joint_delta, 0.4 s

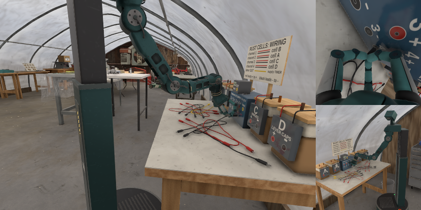R joints 14 29 73 9 -79 77, 617 -187 42, 33 -60 -73, -27 -80 53, 2, tips 0 -12 136, 4 2 133, -10 6 139. Torso joints 672. Base. Camera -233 -693 327, 52 81 -25, 84 -54 2

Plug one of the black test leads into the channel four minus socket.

R500487526496499501498t500509494i495497496m516491489 B500500499
